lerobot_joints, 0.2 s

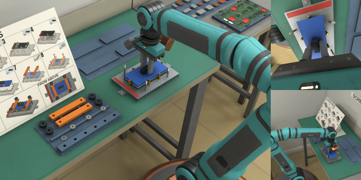R joints -2 -24 127 0 78 84, 404 11 51, 0 0 -100, 99 14 0, 26. Camera -451 742 984, 57 -46 -68, -58 -81 6
{"j1.pos": -1.9, "j2.pos": -24.4, "j3.pos": 126.6, "j4.pos": 0.0, "j5.pos": 77.6, "j6.pos": 83.7, "grip.pos": 23}

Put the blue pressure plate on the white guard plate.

{"j1.pos": -1.8, "j2.pos": -24.3, "j3.pos": 126.6, "j4.pos": 0.0, "j5.pos": 77.5, "j6.pos": 83.6, "grip.pos": 29}
